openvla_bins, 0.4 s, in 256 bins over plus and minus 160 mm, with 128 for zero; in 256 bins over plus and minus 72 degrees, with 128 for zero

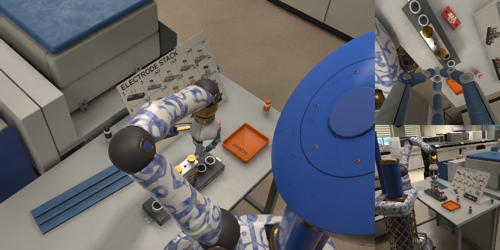R 48 74 1310, 0 64 77, 32 -73 60, 13, tips 0 -15 146, 13 7 146, -12 7 146. Base. Camera 2111, 0 -64 -77

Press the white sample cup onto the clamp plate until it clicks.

97 143 132 128 125 125 0 128 128 128 128 128 128 128 128 128 128 128 128
